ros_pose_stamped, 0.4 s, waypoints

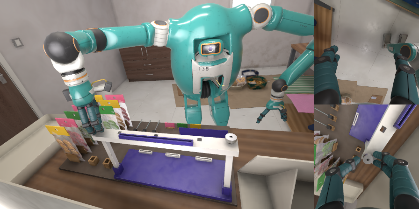R 522 -460 1022, 0 -1 -100, 97 23 0, 30, tips 0 -24 145, 12 23 146, -12 23 147. L 116 364 588, 0 0 -100, -1 -100 0, 126, tips 0 75 145, 12 -74 147, -12 -74 147. Base. Camera 909 -218 1298, -85 -10 -52, -1 98 -18
right_pose: {position: {x: 0.5223, y: -0.4603, z: 1.0222}, orientation: {x: 0.620, y: 0.785, z: -0.005, w: 0.004}}
right_gripper: {position: 0.0299}
right_thumb: {thumb_x: 0.0000, thumb_y: -0.0240, thumb_z: 0.1453}
right_index: {index_x: 0.0115, index_y: 0.0228, index_z: 0.1463}
right_middle: {middle_x: -0.0115, middle_y: 0.0232, middle_z: 0.1469}
left_pose: {position: {x: 0.1161, y: 0.3635, z: 0.5883}, orientation: {x: 1.000, y: -0.004, z: -0.001, w: 0.002}}
left_gripper: {position: 0.1261}
left_thumb: {thumb_x: 0.0000, thumb_y: 0.0751, thumb_z: 0.1454}
left_index: {index_x: 0.0115, index_y: -0.0741, index_z: 0.1465}
left_middle: {middle_x: -0.0115, middle_y: -0.0741, middle_z: 0.1465}
base: {forward: 0.0000, left: 0.0000, turn_left: 0.000}

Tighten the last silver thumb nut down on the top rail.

right_pose: {position: {x: 0.5233, y: -0.4613, z: 1.0225}, orientation: {x: 0.226, y: 0.974, z: -0.008, w: 0.001}}
right_gripper: {position: 0.0300}
right_thumb: {thumb_x: 0.0000, thumb_y: -0.0241, thumb_z: 0.1453}
right_index: {index_x: 0.0115, index_y: 0.0235, index_z: 0.1462}
right_middle: {middle_x: -0.0115, middle_y: 0.0237, middle_z: 0.1468}
left_pose: {position: {x: 0.1166, y: 0.3637, z: 0.5886}, orientation: {x: 1.000, y: -0.004, z: -0.001, w: 0.001}}
